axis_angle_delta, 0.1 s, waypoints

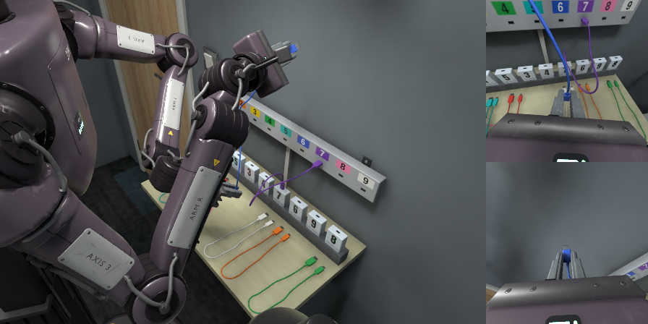R 546 66 523, 78 63 -6, 36 -52 -77, 15. L 428 55 162, 78 17 -60, 18 -98 -4, 11. Base. Camera 283 -579 796, 20 75 -63, 97 -25 0

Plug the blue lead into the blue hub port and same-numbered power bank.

right position: 1.2 -0.9 1.1; rotation: -0.75 -0.45 0.49 7.9; gripper: 0.0
left position: 1.4 -1.1 0.7; rotation: -0.47 -0.88 0.11 1.6; gripper: 0.0
base: 0.0 0.0 0.0
